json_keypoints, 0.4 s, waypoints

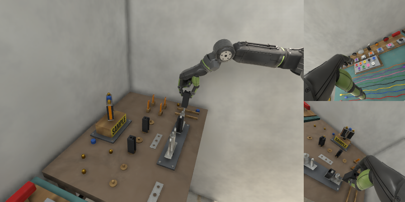R 337 -529 189, 0 0 -100, 97 -24 0, 10, tips 15 29 124, 15 62 125, 7 45 63, -10 42 56, -22 42 51. L 512 319 382, 0 0 -100, -100 0 0, 96, tips 15 12 123, 21 -106 124, 4 -106 125, -13 -107 122, -28 -104 102. Base. Camera 401 137 547, 11 -85 -52, -99 -14 3
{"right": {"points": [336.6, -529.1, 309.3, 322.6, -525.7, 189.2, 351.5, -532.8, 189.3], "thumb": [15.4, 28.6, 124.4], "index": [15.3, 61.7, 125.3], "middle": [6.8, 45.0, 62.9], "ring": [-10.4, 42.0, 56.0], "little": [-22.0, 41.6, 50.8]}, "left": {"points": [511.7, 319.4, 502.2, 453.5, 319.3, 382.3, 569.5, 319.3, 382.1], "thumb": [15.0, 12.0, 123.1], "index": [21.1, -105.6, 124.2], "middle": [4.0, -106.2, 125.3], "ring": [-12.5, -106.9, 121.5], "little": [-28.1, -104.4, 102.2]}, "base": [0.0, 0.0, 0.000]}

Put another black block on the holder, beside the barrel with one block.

{"right": {"points": [336.8, -529.7, 303.4, 327.9, -527.6, 183.3, 347.3, -532.5, 183.5], "thumb": [17.3, 50.0, 117.3], "index": [18.8, 41.7, 117.7], "ring": [-9.5, 41.2, 56.9], "little": [-21.4, 41.8, 51.4]}, "left": {"points": [511.7, 320.2, 502.2, 453.6, 320.0, 382.3, 569.6, 320.0, 382.2]}, "base": [-0.4, -0.4, -0.001]}
